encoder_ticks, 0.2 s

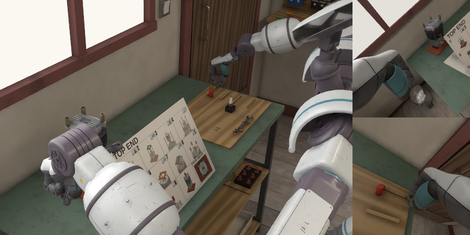R joints 78 96 -75 91 76 -28 26, 587 -781 41, 3 -1 -100, 95 -32 3, 0, tips 20 43 153, 24 71 154, 9 55 85. L joints 68 73 -20 105 87 -77 -8, 678 473 286, 0 0 -100, -87 50 0, 0, tips 29 -55 100, 26 -61 154, 8 -55 93. Torso joints 427. Base. Camera 178 1207 1038, 25 -82 -51, -95 -31 3
2931,3141,1195,3084,2918,1733,2343,0,20,43,153,24,71,154,9,55,85,2826,2880,1821,3239,3038,1170,1960,0,29,-55,100,26,-61,154,8,-55,93,427,0,0,2048

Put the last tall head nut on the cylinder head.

2936,3150,1207,3093,2927,1717,2335,0,23,54,150,26,61,151,9,55,81,2824,2881,1821,3239,3039,1171,1960,0,30,-55,100,26,-60,154,8,-55,93,427,0,0,2048
